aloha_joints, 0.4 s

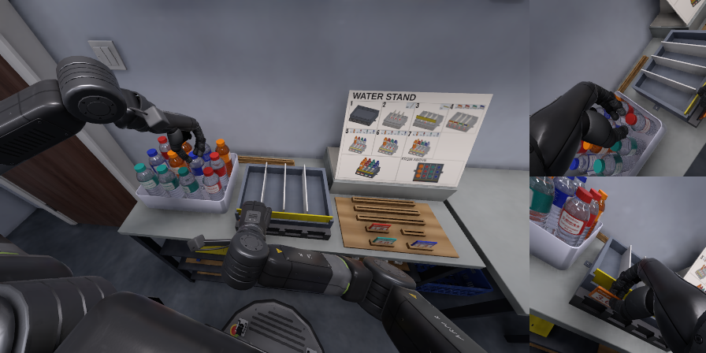R joints 46 -5 -84 114 -9 -106 74, 328 158 99, 27 11 -96, 94 20 29, 0, tips 15 39 124, 24 54 125, 6 54 125, -10 43 56, -22 42 51. L joints 111 88 -86 131 85 -75 34, 370 324 281, 0 0 -100, -98 20 0, 15, tips 15 -32 125, 24 -62 125, 7 -62 126, -10 -40 66, -21 -39 59. Torso joints 278. Base. Head 19 45. Camera 93 30 587, 63 22 -74, 32 -95 -1
[1.938, 1.533, -1.496, 2.290, 1.491, -1.311, 0.585, 0.16, 0.015, -0.032, 0.125, 0.024, -0.062, 0.125, 0.007, -0.062, 0.126, -0.010, -0.040, 0.066, -0.021, -0.039, 0.059, 0.809, -0.089, -1.471, 1.990, -0.152, -1.845, 1.298, 0.00, 0.015, 0.039, 0.124, 0.024, 0.054, 0.125, 0.006, 0.054, 0.125, -0.010, 0.043, 0.056, -0.022, 0.042, 0.051, 0.278, 0.000, 0.000, 0.000, 0.326, 0.783]

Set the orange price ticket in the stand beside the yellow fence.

[1.938, 1.533, -1.496, 2.290, 1.491, -1.310, 0.585, 0.15, 0.015, -0.032, 0.125, 0.024, -0.062, 0.125, 0.006, -0.062, 0.126, -0.010, -0.040, 0.066, -0.022, -0.039, 0.059, 0.804, -0.095, -1.488, 1.957, -0.156, -1.816, 1.319, 0.00, 0.016, 0.051, 0.120, 0.022, 0.048, 0.123, 0.006, 0.048, 0.122, -0.011, 0.043, 0.056, -0.021, 0.041, 0.051, 0.278, 0.000, 0.000, 0.000, 0.325, 0.782]
